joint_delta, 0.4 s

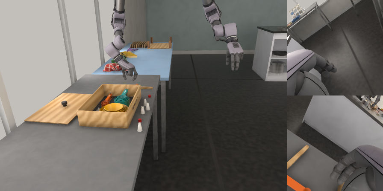R joints -33 10 108 46 -68 -84, 179 -215 111, 0 0 -100, 25 97 0, 42, tips 15 18 125, 23 75 125, 5 75 125, -11 40 66, -27 38 59. L joints -30 31 112 17 -43 16, 330 400 210, 0 0 -100, -100 0 0, 96, tips 15 10 123, 26 -104 125, 5 -104 125, -11 -40 66, -27 -38 59. Torso joints 789. Base. Camera 1605 -147 573, -92 1 -38, 3 100 -4

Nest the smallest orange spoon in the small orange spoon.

R509461412492551433501t500500500i500500500m500500500r500500500l500500500 L500500500500501500500t500500500i500500500m500501500r500500500l500500500 B500500500
